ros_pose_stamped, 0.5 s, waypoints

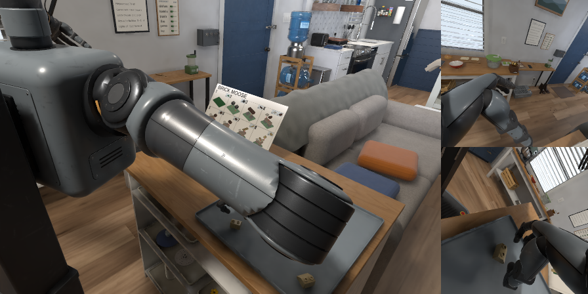R 327 -318 39, 32 3 -95, 10 99 6, 27, tips 18 16 108, 27 76 109, 6 44 75, -13 40 67. L 440 349 467, 66 -33 -67, -41 -91 5, 96, tips 17 13 122, 29 -106 123, 6 -107 125, -18 -107 121. Base. Camera -263 -501 617, 81 34 -48, 41 -91 4
right_pose: {position: {x: 0.3275, y: -0.3176, z: 0.0392}, orientation: {x: 0.054, y: 0.985, z: 0.022, w: 0.160}}
right_gripper: {position: 0.0273}
right_thumb: {thumb_x: 0.0175, thumb_y: 0.0160, thumb_z: 0.1079}
right_index: {index_x: 0.0266, index_y: 0.0757, index_z: 0.1086}
right_middle: {middle_x: 0.0056, middle_y: 0.0439, middle_z: 0.0749}
right_ring: {ring_x: -0.0131, ring_y: 0.0404, ring_z: 0.0668}
left_pose: {position: {x: 0.4398, y: 0.3495, z: 0.4674}, orientation: {x: 0.895, y: -0.183, z: 0.392, w: 0.106}}
left_gripper: {position: 0.0960}
left_thumb: {thumb_x: 0.0168, thumb_y: 0.0126, thumb_z: 0.1220}
left_index: {index_x: 0.0291, index_y: -0.1060, index_z: 0.1235}
left_middle: {middle_x: 0.0056, middle_y: -0.1069, middle_z: 0.1246}
left_ring: {ring_x: -0.0180, ring_y: -0.1070, ring_z: 0.1210}
base: {forward: 0.0000, left: 0.0000, turn_left: 0.000}

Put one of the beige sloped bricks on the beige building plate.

right_pose: {position: {x: 0.3278, y: -0.3180, z: 0.0117}, orientation: {x: 0.054, y: 0.985, z: 0.023, w: 0.160}}
right_gripper: {position: 0.0232}
right_thumb: {thumb_x: 0.0176, thumb_y: 0.0205, thumb_z: 0.1069}
right_index: {index_x: 0.0266, index_y: 0.0721, index_z: 0.1086}
right_middle: {middle_x: 0.0056, middle_y: 0.0440, middle_z: 0.0749}
right_ring: {ring_x: -0.0133, ring_y: 0.0404, ring_z: 0.0669}
left_pose: {position: {x: 0.4392, y: 0.3500, z: 0.4669}, orientation: {x: 0.895, y: -0.183, z: 0.392, w: 0.106}}
base: {forward: 0.0000, left: -0.0001, turn_left: 0.001}
